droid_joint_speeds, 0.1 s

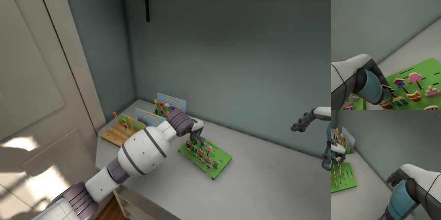R joints 15 90 10 133 67 -67 48, 546 -391 323, 0 0 -100, 100 0 0, 119, tips 21 -14 152, 30 130 154, 6 130 155. L joints 56 17 -45 100 22 -72 22, 740 -73 83, 10 -5 -99, -87 47 -12, 0, tips 21 -48 153, 24 -71 155, 9 -56 78. Torso joints 502. Base. Head 7 37. Camera 187 11 685, 79 10 -61, 13 -99 0

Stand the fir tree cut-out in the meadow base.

[0.00, 0.01, 0.00, 0.00, 0.00, 0.01, 0.01, 0.00, 0.000, 0.000, 0.000, 0.000, 0.000, 0.000, 0.000, 0.000, 0.000, 0.00, 0.00, 0.00, 0.00, 0.00, 0.00, 0.00, 0.97, -0.009, 0.005, 0.000, 0.000, 0.000, 0.000, 0.000, 0.000, 0.030, 0.000, 0.000, 0.000, 0.00, 0.00, 0.00]
